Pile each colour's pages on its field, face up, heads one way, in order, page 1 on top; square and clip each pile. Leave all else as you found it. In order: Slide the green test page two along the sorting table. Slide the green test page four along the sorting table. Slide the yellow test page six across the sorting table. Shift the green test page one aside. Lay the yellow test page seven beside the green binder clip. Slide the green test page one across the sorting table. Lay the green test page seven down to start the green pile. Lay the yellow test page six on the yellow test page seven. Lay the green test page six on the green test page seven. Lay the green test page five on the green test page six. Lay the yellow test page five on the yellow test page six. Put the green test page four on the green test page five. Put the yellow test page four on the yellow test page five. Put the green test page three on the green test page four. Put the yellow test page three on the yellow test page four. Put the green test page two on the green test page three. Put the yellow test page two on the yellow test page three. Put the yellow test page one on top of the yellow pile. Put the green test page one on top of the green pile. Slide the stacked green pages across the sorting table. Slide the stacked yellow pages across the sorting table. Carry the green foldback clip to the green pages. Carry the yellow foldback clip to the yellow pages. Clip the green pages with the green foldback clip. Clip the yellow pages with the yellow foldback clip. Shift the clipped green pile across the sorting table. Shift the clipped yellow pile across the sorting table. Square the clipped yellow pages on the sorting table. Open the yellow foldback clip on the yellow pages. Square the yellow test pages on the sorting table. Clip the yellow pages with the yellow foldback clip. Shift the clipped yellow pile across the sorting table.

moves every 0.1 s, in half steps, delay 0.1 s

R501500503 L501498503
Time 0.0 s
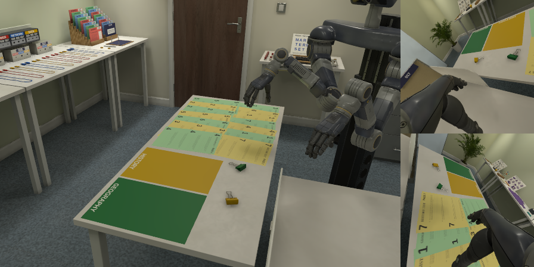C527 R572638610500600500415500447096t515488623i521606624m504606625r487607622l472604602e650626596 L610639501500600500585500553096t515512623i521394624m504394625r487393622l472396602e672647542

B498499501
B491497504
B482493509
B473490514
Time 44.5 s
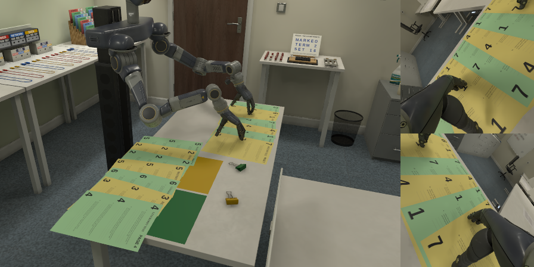C527 R538677599488599492599513509096t515488623i521606624m503606625r487607622l472604602e447647581 L561676683485597518416478550096t515512623i521394624m505394625r487393622l472396602e501634748

R521502581e540488522 L522506584m499500501e485498539
R520502583m501500501e541484525 L521506586e485494539
R521502581 L520506583
R520502579 L520506579
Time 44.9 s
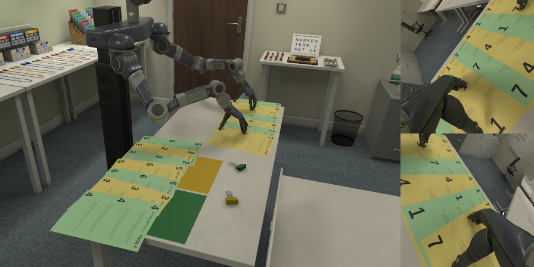C527 R543677617488599492599513510096t515488623i521606624m503606625r487607622l472604602e454645586 L567676700486597517416479550096t515512623i521394624m504393625r487393622l472396602e497634757

R516504564m502500501 L515506566m499501501
R511502544 L509506548
R503494523 L502506525
R499482506 L498506510
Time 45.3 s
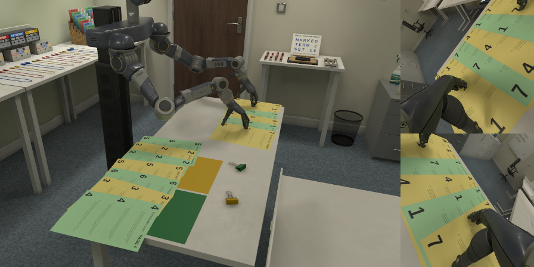C527 R547677629488599491599513510096t515488623i521606624m504607626r487607622l472604602e461643592 L570676712486598517416479550096t515512623i521394624m504393625r487393622l472396602e494634762

R498460495500502500500 Lm499502501
R497446483500506500500m499500499
R495460463499516497500
R494482445499526493500e484502477
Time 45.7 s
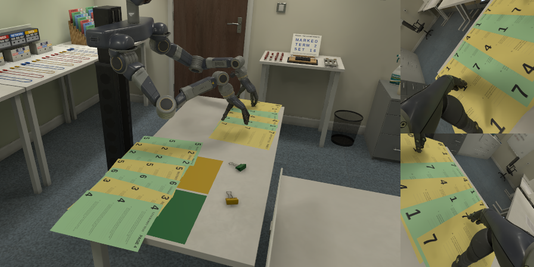C527 R546669626488599492599513506096t515488623i521606624m505606626r487607622l472604602e463640592 L570676712486598517416479551096t515512623i521394624m504393625r487393622l472396602e494634762

R492496435500530491500e476510476
R491500432498532490500e474512480
R492502433498532490500
R492500433500530491500
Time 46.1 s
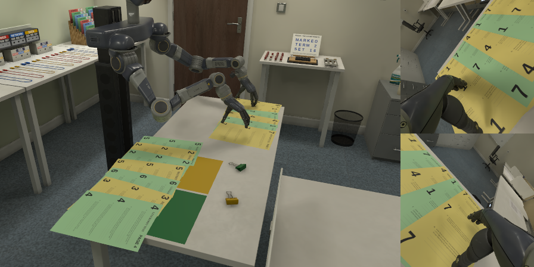C527 R545668612493600493598506482096t515488623i521606624m504606625r487607622l472604602e458642587 L570676712486598517416479550096t515512623i521394624m503393625r487393622l472396602e494635762

R493500431499530493500
R493502436497530492500
R495500463498518495500
R496498489 Lm500502500
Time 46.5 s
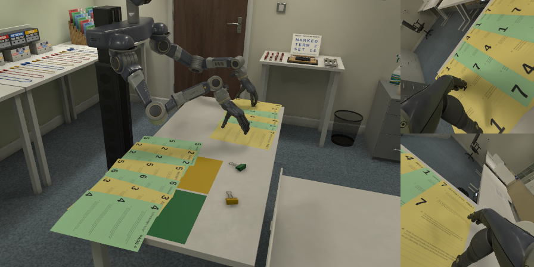C527 R544668598498600493592499461096t515488623i521606624m504607625r487607622l472604602e452645585 L570676712486598517416479550096t515512623i521394624m503393625r487393622l472396602e494634762

hold
hold
R500500500500500500500 Lm501501501
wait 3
R498522504
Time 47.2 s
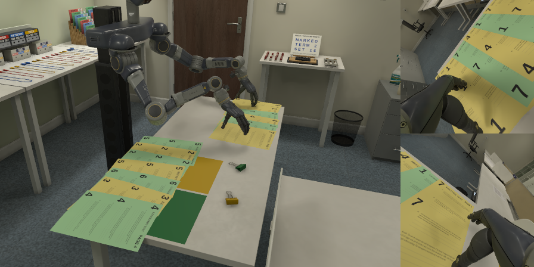C527 R544668597498600493592499461096t515488623i521606624m504607625r487607622l472604602e452645584 L570676712486597517416479550096t515512623i521394624m504394625r487393622l472396602e494634762

R500544504
R500550504
R499542502
R499530502e493506501
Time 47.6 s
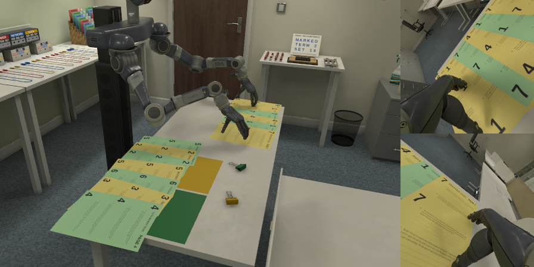C527 R544676598498600493592499461096t515488623i521606624m504607625r487607622l472604602e450648586 L570676712486597517416479550096t515512623i521394624m504394625r487393622l472396602e494634762

R499518497
R496508489
R493508477
R492508459
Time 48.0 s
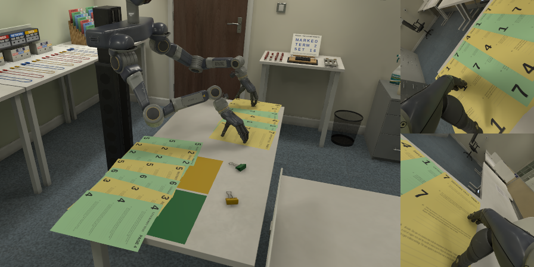C527 R544680597498600493592499461096t515487623i521606624m504606625r487607622l472604602e449649586 L570676712486597517416479550096t515512623i521394624m504393625r487393622l472396602e494634762

R489508445500498500500m499500501
R488508438500496500500
R487508435501496503500
R486508433501496503500t500502500
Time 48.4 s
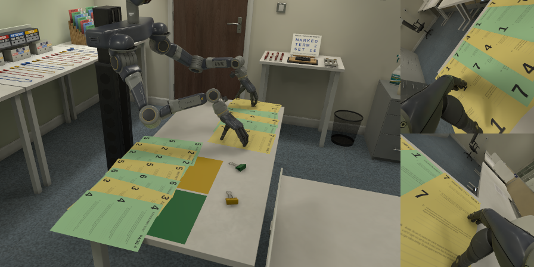C527 R543679587499600493593498462096t515487623i521606624m504606625r487607622l472604602e445650583 L570676712486597517416479550096t515512623i521394624m504393625r487393622l472396602e494634762

R486508433t500501500e479494478 Lm500502501
R485508434500498500500
R487508435500496500500
R488508438501496503500
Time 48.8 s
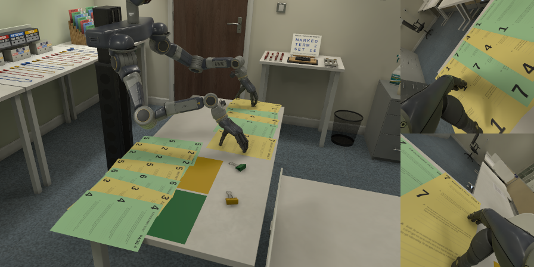C527 R541680573499600493594498465096t515487623i521606624m504607625r487607622l472604602e441649579 L570676712486597517416479550096t515512623i521394624m504394625r487393622l472396602e494634762

R487508440t499502501
R490508454
R492506468502498501500
R494500484
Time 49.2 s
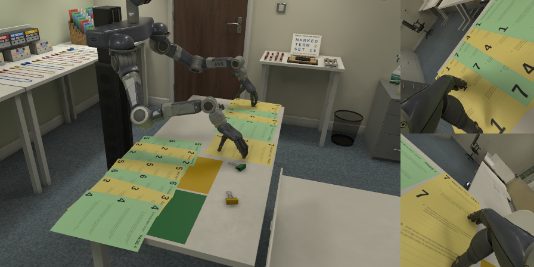C527 R539679561499600493594498467096t515488623i521606624m504607625r487607622l472604602e439647576 L570676712486597517416479550096t515512623i521394624m504394625r487393622l472396602e494634762

R496488494499500502500
R496466498t500501500 Lm501501501
R496444500t500499500e508476482
R483432495507500505500
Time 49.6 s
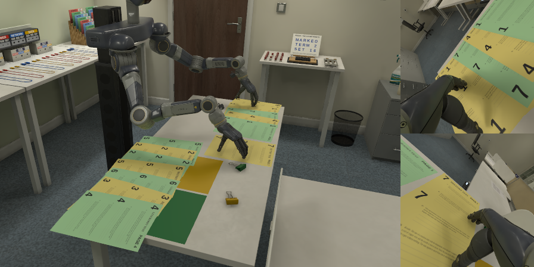C527 R538676559498600493595499467096t515489623i521606624m504606626r487607622l472604602e439646575 L570676712486597517416479550096t515512623i521394624m504395625r487393622l472396602e494634762

R465428489512500512500
R460428487515500515500
R463434486515500515500
R477458492 Lm501500501
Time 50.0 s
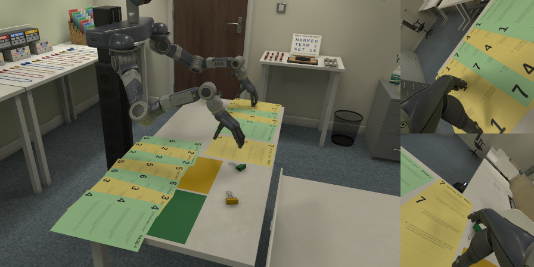C527 R532661557491600500594508467096t515488623i521606624m504606626r487607622l472604602e440639569 L570676712486597517416479550096t515512623i521394624m504394626r487393622l472396602e494634762

R492486499503500503500
hold
hold
Lm501500500
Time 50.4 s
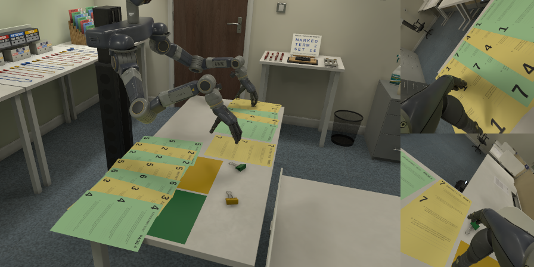C527 R529656556487599505594514468096t515488623i521606624m504606626r487607622l472604602e441635567 L570676712486597517416479550096t515512623i521394624m504394626r487393622l472396602e494634762

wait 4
R500500500
hold
hold
hold
R511506544498494499500
R522514588498488499500 Lm501500500
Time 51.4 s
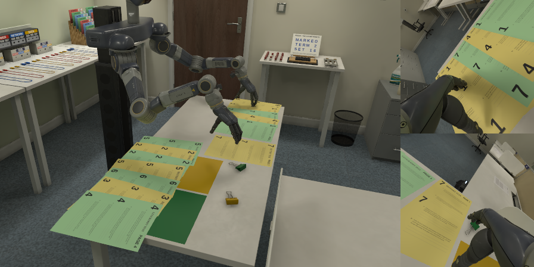C527 R529656556487599504594514468096t515488623i521606624m504606626r487607622l472604602e441635567 L570676712486597517416479550096t515512623i521394624m504394625r487393622l472396602e494634762

R527518608497486501500e525510522 Lm501500500
R525516607497486501500 Lm500500501
R525516603497486501500 Lm500500501
R525516603499486502500
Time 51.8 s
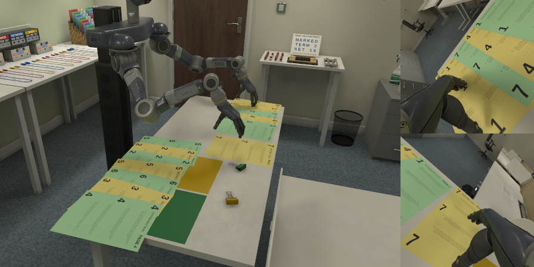C527 R535660577487599501596513477096t515488623i521606624m503606626r487607622l472604602e446638572 L570676712486597517416479550096t515512623i521394624m504394625r487393622l472396602e494634762

R526516604500486500500
R526516604498486499500e535500531
R525516603498486499500e536496531
R525514603498486499500e540494537
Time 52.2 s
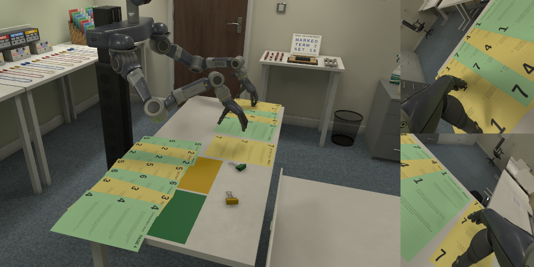C527 R540663600486599498598514488096t515488623i521606624m503606626r487607622l472604602e454639579 L570676712486597517416479550096t515512623i521394624m504394625r487393622l472396602e494634762

R525516603498486499500e543492541
R525516603498486499500
R525516601498486499500
R525516603497486501500 Lm500499500
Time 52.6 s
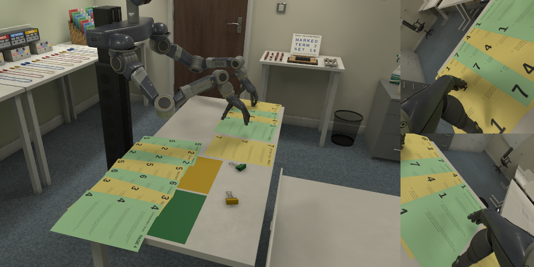C527 R546667623486599495599513498096t515488623i521606624m503606626r487607622l472604602e463638588 L570676712486597517416479550096t515512623i521394624m504394625r487393622l472396602e494634762

R525516603498486499500
R524516594498488499500
R514526557e518492534
R503534519501498498500
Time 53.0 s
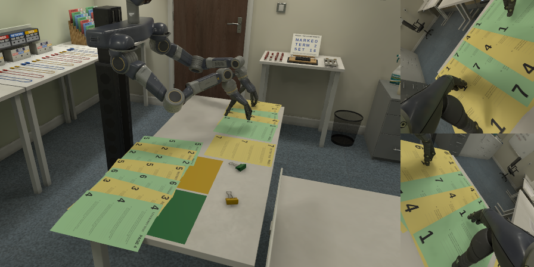C527 R552671645486599492599514508096t515488623i521606624m503606626r487607622l472604602e471635601 L570676712486597517416479550096t515512623i521394624m504394625r487393622l472396602e494634762

R498532499
R495522496 L493506501m499500500
R484512502 L482506505
R468506508m501500500 L467506510
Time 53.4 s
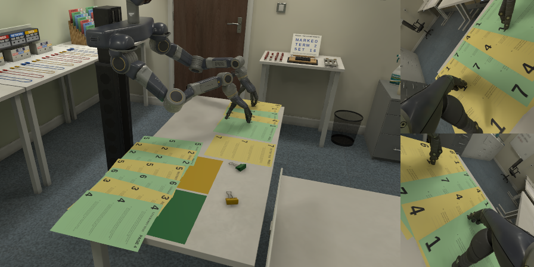C527 R552677647488599492599513509096t515488623i521606624m503606626r487607622l472604602e471636602 L570676712486597517416479550096t515512623i521394624m504393625r487393622l472396602e494635762

R446504513 L445504515m501502501e469514526
R429504517 L428504520e457520533
R421504520m501498500 L420504522m501503502e449526532
R421504520m501497500 L420504522e447526527
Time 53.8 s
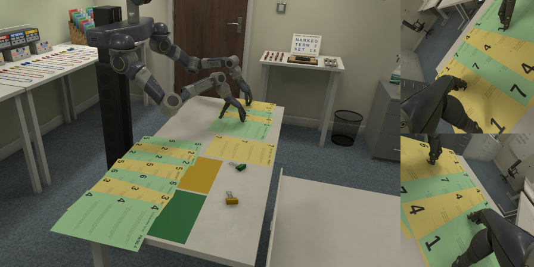C527 R543677650489599492599512509096t515488623i521606624m504608625r487607622l472604602e466642600 L560676715486598517416479550096t515512623i521394624m503392624r487393622l472396602e487638768

R421504520 L422506522m501504502e446524524
R421504520m500497501 L422506522e445524521
R422502518 L420506522e442524518
R423502521 L420506522m501504501e439522515
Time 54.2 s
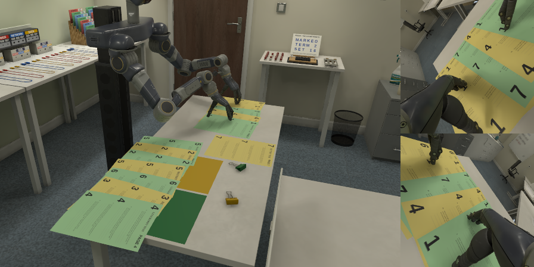C527 R526678655489599492599512509096t515488623i521606624m504607625r487607622l472604602e459648598 L544676720487598517416480550096t515512623i521394624m504392625r487393622l472396602e473644773

R423504521 L420506523e436520511
R421504520 L420506523e434520510
R421504520 L420506523m501503501e431518507
R421504520 L420506523
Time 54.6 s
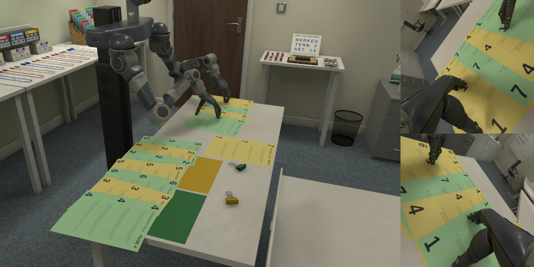C527 R510677660489599492599512509096t515488623i521606624m504606625r487607622l472604602e453654598 L527676725487598517416480550096t515512623i521394624m504394625r487393622l472396602e458650776

R421504520e480516506 L422506522
R426504520 L425506521
R444504512 L443506516
R464504508m501498501 L463504510e469492506
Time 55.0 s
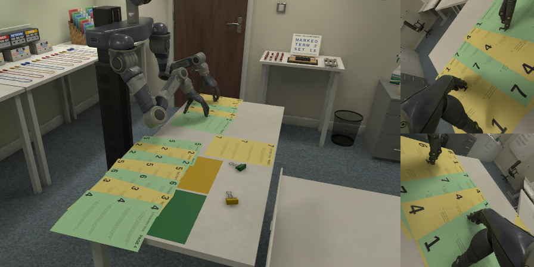C527 R494677664489599492599511509096t515488623i521606624m504606625r487607622l472604602e448658600 L511676729487598517416480550096t515512623i521394624m504394625r487393622l472396602e440653776

R473504506 L477504507503502503500e489444554
R473504506 L475504507e502382599
R473504506 L469504510499500506500m501501500e503372591
R471504507 L467506510e496400557
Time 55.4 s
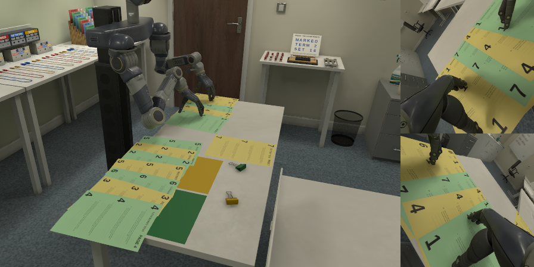C527 R488677666489599492599512509096t515488623i521606624m504607625r487607622l472604602e446659601 L506676731487598518416480551096t515512623i521394624m504395626r487393622l472396602e436641786

R465504500 L464506502e497414540
R453504488 L451504492e505408533
R450504469m500497501 L449504473e524426524
R458504446m500496502 L456504450m501501501e561460511
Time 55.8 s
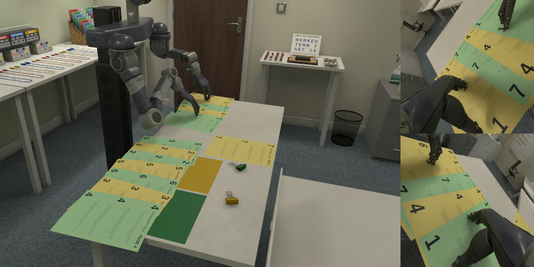C527 R481677666489599492599512509096t515488623i521606624m505607625r487607622l472604602e442661601 L498676731486598517416479551096t515512623i521394624m504394625r487393622l472396602e434620797

R467504431 L466504434e592488499
R472504424 L471504428m501499501e603520484
R475506432498500505500 L474504436e588540473
R479506449m499498500 L478506451m501498501
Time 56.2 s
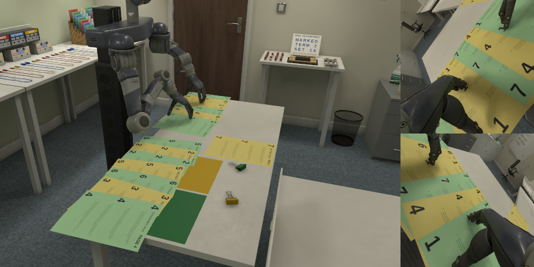C527 R473677653489599493599511509096t515488623i521606624m505606626r487607622l472604602e429661590 L491676718486598517416479551096t515512623i521394624m504396625r487393622l472396602e450617797

R485500469 L484500471m501497500
R493490486 L490490489
R497466492m499500500 L499468497m501498500
R500436489m500502499e541506527 L509436500m500499500
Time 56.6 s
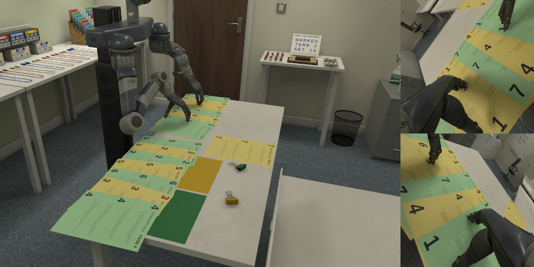C527 R471676646488599492599513509096t515488623i521606624m504604626r487607622l472604602e425659584 L488675711485597517416478550096t515512623i521394624m505394626r487393622l472396602e459623793

R509428474502504501500 L524426500500494500500m499500500e537494490
R520438450503514499500e537478486 L547436499496486498500e534502487
R530454428503522499500m500501500e518456445 L570450500493480497500
R537466411504524500500e493440418 L588460499493476497500
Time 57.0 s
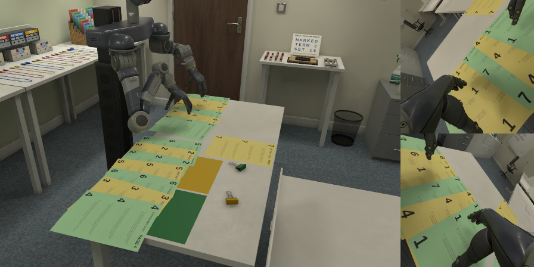C527 R473662640487599493599513505096t515488623i521606624m504606625r487607622l472604602e433657585 L494661711484598515414479547096t515512623i521394624m504393626r487393622l472396602e466621792

R538474403504526500500e471432413 L595468498491476496500
R538474403504526500500e461428419 L597470499492476494500
R538474403504526500500e457424429 L574476500493480495500
R540474404504526500500e459438445 L533488499497490497500
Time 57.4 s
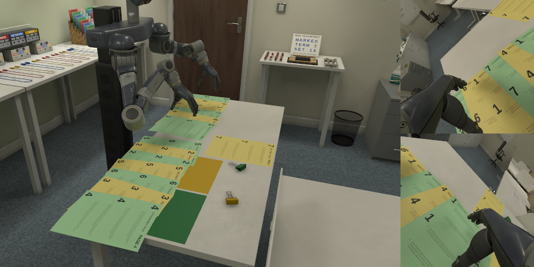C527 R482656620486599499598514486096t515488623i521606624m504606625r487607622l472604602e428643567 L515653710485599506406484531096t515512623i521394624m504393626r487393622l472396602e474619788

R530480428503520499500e474466471
R513490466501510498500e488490493
Re496500498 L497500503
hold
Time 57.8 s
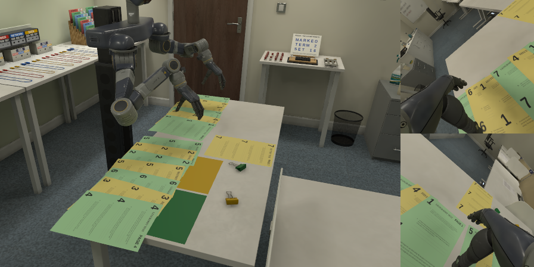C527 R489652605486599504595514472096t515488623i521606624m504606625r487607622l472604602e422634560 L519652710486599504405486527096t515512623i521394624m504393626r487393622l472396602e476618788

hold
hold
hold
hold
L499502502
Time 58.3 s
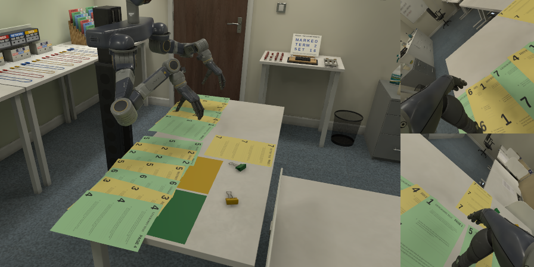C527 R489652605487599504595514472096t515488623i521606624m504606625r487607622l472604602e422634560 L519652710486599504405486527096t515512623i521394624m504393626r487393622l472396602e476618788

hold
L498500499
hold
R497498501 L498498499
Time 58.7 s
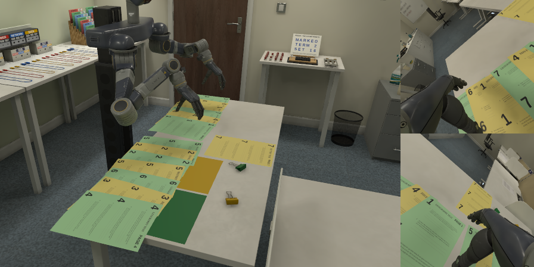C527 R489652605487599504595514472096t515488623i521606624m504606625r487607622l472604602e422634560 L520652710486599504405486527096t515512623i521394624m504393626r487393622l472396602e476619788

R497488501e500490500 L497488501e500490500
R498472499e498474499 L497472501e500474500
R498458499e500462500 L497458501e503460499
R498452499e503456499 L498452499e504456500
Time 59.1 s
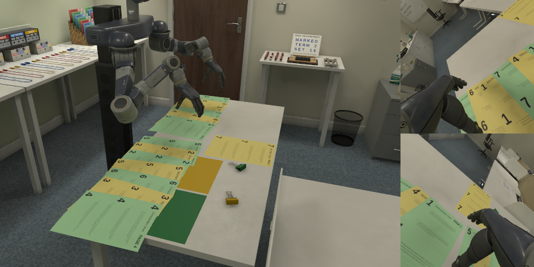C527 R489648605487599504595514472096t515488623i521606624m504606625r487607622l472604602e422631560 L519648711486599504405486527096t515512623i521394624m504393626r487393622l472396602e476616788

R497452501e503456499 L498452499e504456500
R497460501e500460500 L500458500e500460500
R497474501e493468501 L499472502e497468501
R498490499
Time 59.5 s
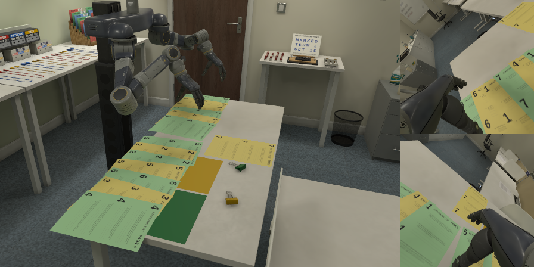C527 R489638605487599504595514472096t515488623i521606624m504606625r487607622l472604602e423621560 L520638710486599504405486527096t515512623i521394624m504393626r487393622l472396602e477606788

hold
hold
hold
L498498499
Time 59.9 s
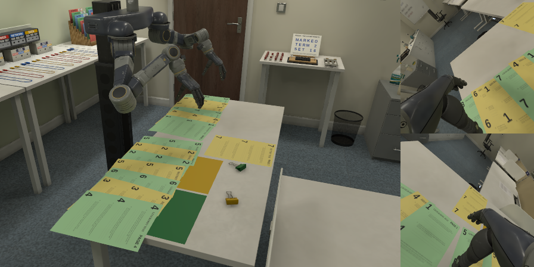C527 R489638605487599504595514472096t515488623i521606624m504606625r487607622l472604602e422620560 L520638711486599504405486527096t515512623i521394624m504393626r487393622l472396602e476604788

B499500499
R497498501 B492501493
B481503483
B468505473
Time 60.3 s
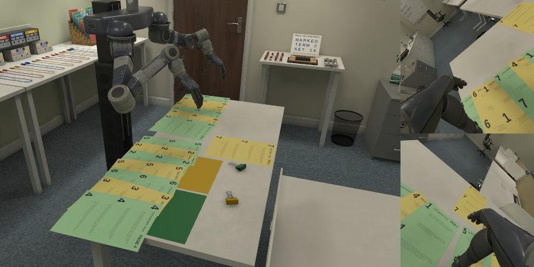C527 R486638604486599504595514471096t515488623i521606624m504606625r487607622l472604602e420620560 L519638709486599504405485529096t515512623i521394624m504393626r487393622l472396602e476604788

B458507464
B450508457
B444510451
B440511447
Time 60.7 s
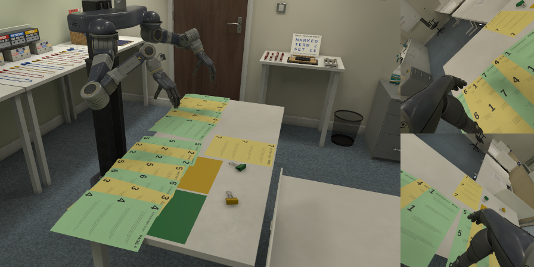C527 R458637605487599505591514460096t515488623i521606624m504606625r487607622l472604602e391620567 L502637705487599506409486540096t515512623i521394624m504393626r487393622l472396602e471604788

B438511446
B439511447
B442511449
B448510454
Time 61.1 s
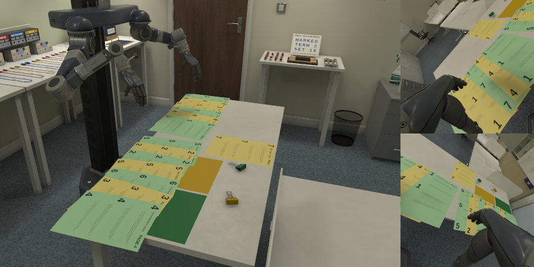C527 R420637610489599507583514445096t515488623i521606624m504606625r487607622l472604602e348620585 L481637702488599508417486554096t515512623i521394624m504393626r487393622l472396602e463604789

B455507461
B465505469
L501500498 B476504478
B487502488
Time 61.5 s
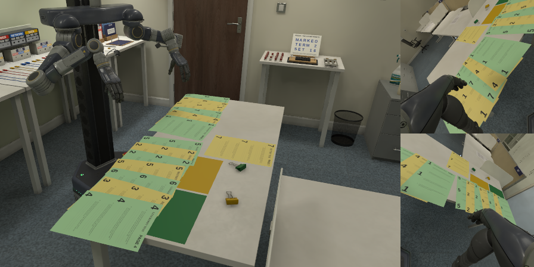C527 R395637618490599509576513436096t515488623i521606624m504606625r487607622l472604602e319620602 L466637703489599509424486563096t515512623i521394624m504393626r487393622l472396602e458604790

hold
hold
hold
hold
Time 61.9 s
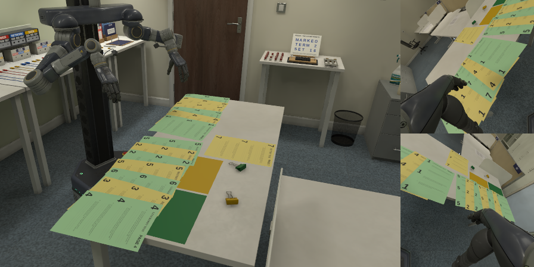C527 R394638618489599509575514436096t515488623i521606624m504606625r487607622l472604602e314620605 L465638702489599509425486564096t515512623i521394624m504393626r487393622l472396602e457604790

hold
R497498503 L497498503
Li499500500m500507500r500502500
Li497500500m500531495r500520501l501508504
